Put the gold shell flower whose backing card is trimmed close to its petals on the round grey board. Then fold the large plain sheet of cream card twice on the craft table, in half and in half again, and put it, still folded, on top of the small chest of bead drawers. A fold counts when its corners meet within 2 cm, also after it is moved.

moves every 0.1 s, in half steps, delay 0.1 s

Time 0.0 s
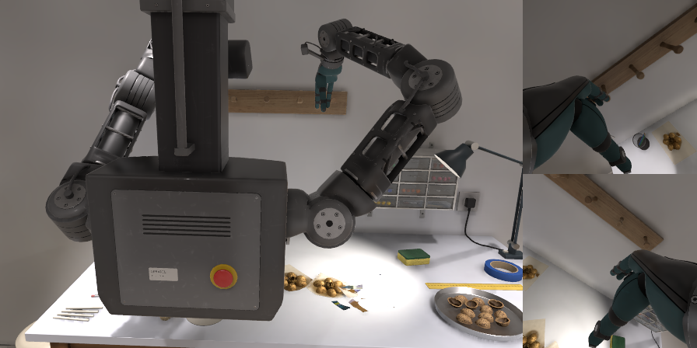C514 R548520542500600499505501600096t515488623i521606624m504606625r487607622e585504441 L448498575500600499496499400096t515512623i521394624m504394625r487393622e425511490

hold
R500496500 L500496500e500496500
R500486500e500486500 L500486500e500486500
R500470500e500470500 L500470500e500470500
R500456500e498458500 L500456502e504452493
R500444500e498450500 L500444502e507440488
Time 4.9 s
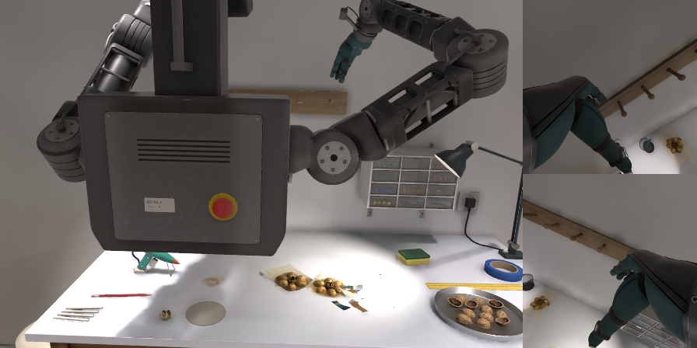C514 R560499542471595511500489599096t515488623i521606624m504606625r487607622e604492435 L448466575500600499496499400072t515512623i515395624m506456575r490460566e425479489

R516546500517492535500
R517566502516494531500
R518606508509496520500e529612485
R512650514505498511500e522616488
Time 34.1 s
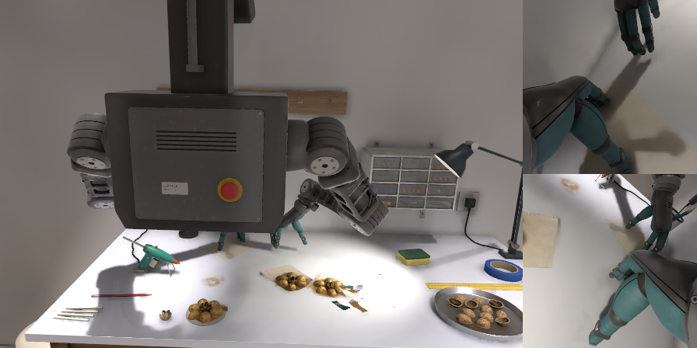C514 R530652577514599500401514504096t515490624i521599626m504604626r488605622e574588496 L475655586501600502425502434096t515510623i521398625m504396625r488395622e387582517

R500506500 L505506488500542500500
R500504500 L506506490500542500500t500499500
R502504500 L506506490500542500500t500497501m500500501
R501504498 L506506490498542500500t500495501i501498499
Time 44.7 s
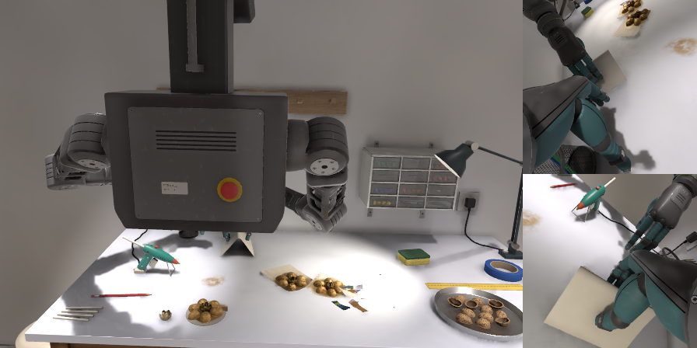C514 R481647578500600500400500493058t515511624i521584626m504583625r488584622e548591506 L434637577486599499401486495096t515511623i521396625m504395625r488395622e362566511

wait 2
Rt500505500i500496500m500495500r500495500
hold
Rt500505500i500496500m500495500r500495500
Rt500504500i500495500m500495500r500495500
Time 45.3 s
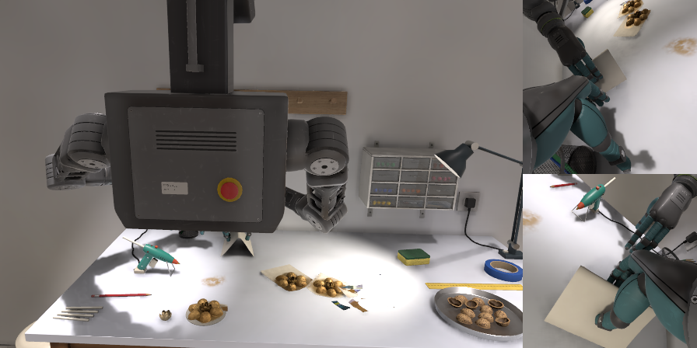C514 R481647578500600500400500493053t515513624i521581626m504580625r488581622e548591506 L434637577486599499401486495096t515511623i521396625m504395625r488395622e362566511

Rt500504500i500495500m500495500r500495500
Rt500504500i500495500m500495500r500495500
Rt500504500i500494500m500495500r500495500
Rt500504500i500494500m500495500r500495500
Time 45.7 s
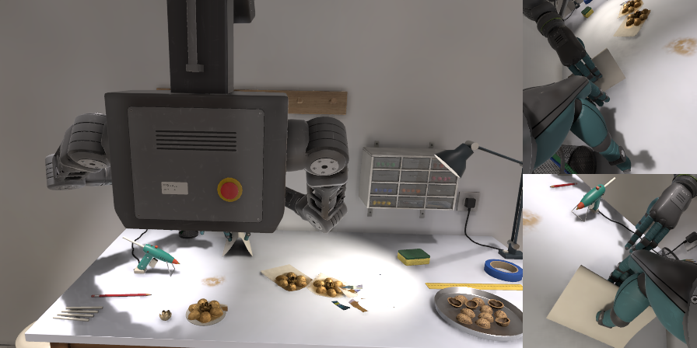C514 R481647578500600500400500493044t515517624i521576626m504575625r488575622e548591506 L434637577486599499401486495096t515511623i521396625m504395625r488395622e362566511

Rt500504500i500494500m500495500r500495500
Rt500499500i500493500m500495500r500495500
Ri500493500m500495500r500495500
Ri500493500m500495500r500495500
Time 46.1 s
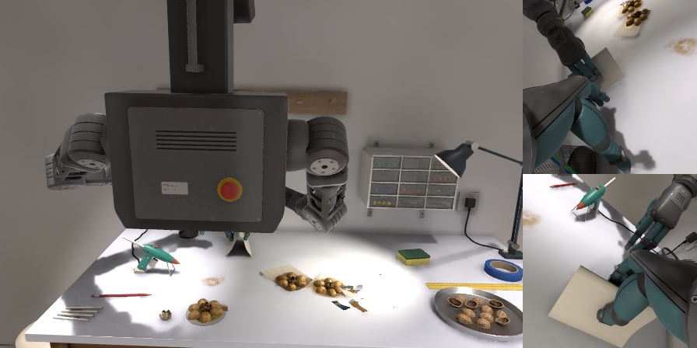C514 R481647578500600500400500493035t515519624i521570626m504569625r488569622e548591506 L434637577486599499401486495096t515511623i521396625m504395625r488395622e362566511

Ri500493499m500495500r500495500
Ri500492499m500495500r500495500
Ri500493499m500495500r500494500
Ri500494500m500495500r500494500
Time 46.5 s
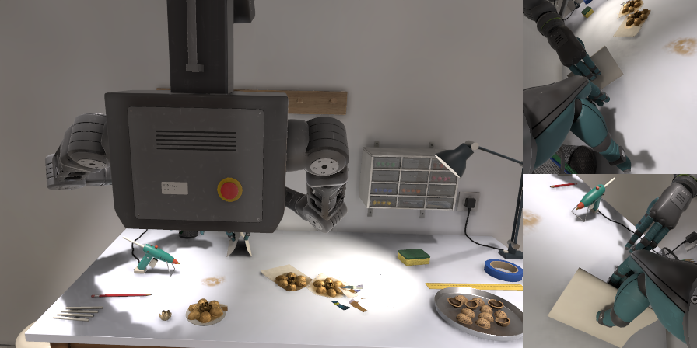C514 R481647578500600500400500493031t515517624i521562626m504563625r488563622e548591506 L434637577486599499401486495096t515511623i521396625m504395625r488395622e362566511

Rm500495500
Rt501518497i500492497m500496498r500495500
Rt503535491i499484493m500492496r500495500
Rt504545482i499477488m500489494r500495500
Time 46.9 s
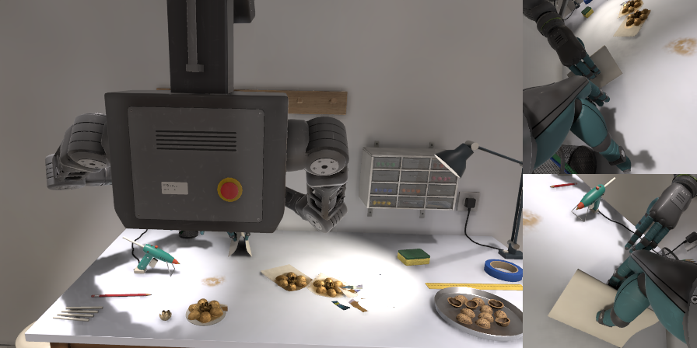C514 R481647578500600500400501493023t515519624i521556625m504557625r488557622e548591506 L434637577486599499401486495096t515511623i521396625m504395625r488395622e362566511

Rt504534485i499481491m501490496r500496499
Ri499482491m501492497r500495499
Rt503529486i499481491m501491497r500495499
Ri499480491m500491497r500495500
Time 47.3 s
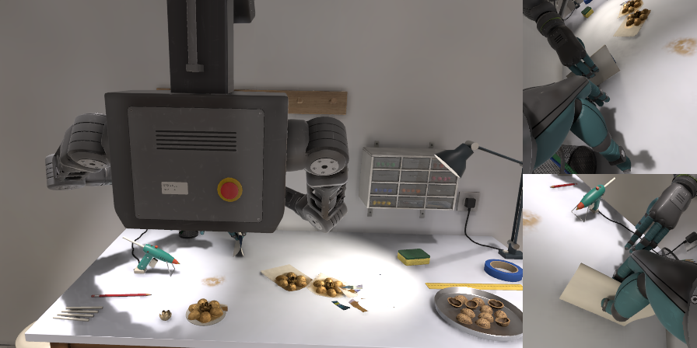C514 R481647578500600500400500493000t517537621i520550623m505551623r487552622e548591506 L434637577486599499401486495096t515511623i521396625m504395625r488395622e362566511

R500502500t502527487i498480492m500491497
R500500500t502523490i498483493m500492497
R502498500t501519494i499486495m500494498
R502496500t500514496i499490496m500495499
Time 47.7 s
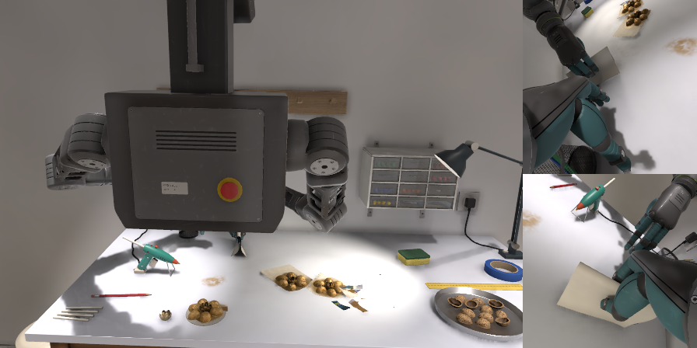C514 R481646578500600500400500493000t517535623i521547624m505549624r487548622e548591506 L434637577486599499401486495096t515511623i521396625m504395625r488395622e362567511

R500494500t499511498i499492497m500496500
R500494500t499510498i499495498
R500494500t499508499i500496499
R500494500t499506499i500497499m500498499
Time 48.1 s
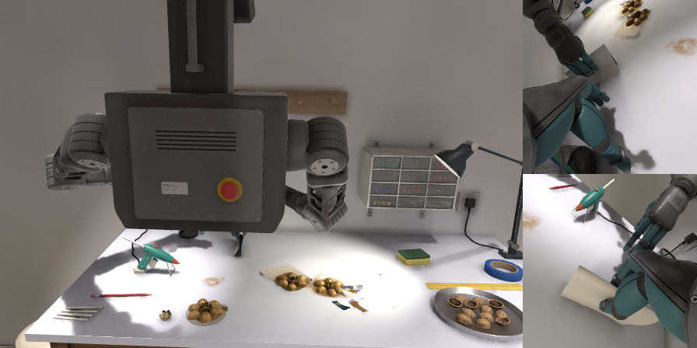C514 R481645578500600500400500493000t517533624i521547624m505547625r487548622e549591507 L434637577486599499401486495096t515511623i521396625m504395625r488395622e362566511

Rt499505499i500497499
R500496500t499504499
Ri499498499m500498500
Rt499503499
